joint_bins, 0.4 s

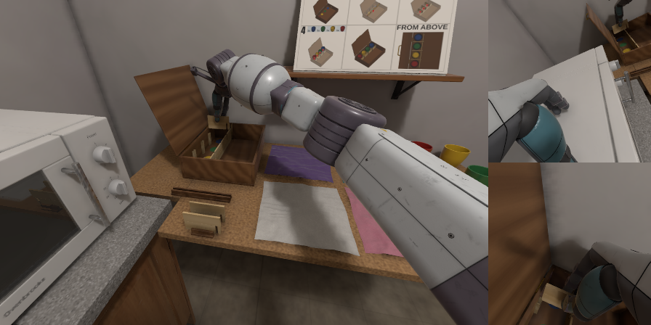R joints 124 12 -74 43 55 -71 58, 1088 -75 1051, 8 20 -98, 92 -38 0, 0, tips 22 48 153, 29 68 154, 6 69 154. L joints 45 89 31 128 94 -96 38, 495 428 1213, 0 0 -100, -100 0 0, 119, tips 21 14 152, 30 -130 154, 6 -130 154. Torso joints 355. Base. Head -12 31. Camera 247 -18 1327, 84 -17 -52, -20 -98 0

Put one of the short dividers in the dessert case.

127 125 128 122 128 131 126 1 128 128 128 128 128 128 128 128 128 128 128 128 128 128 128 128 255 128 128 128 128 128 128 128 128 128 128 128 128 128 128 128
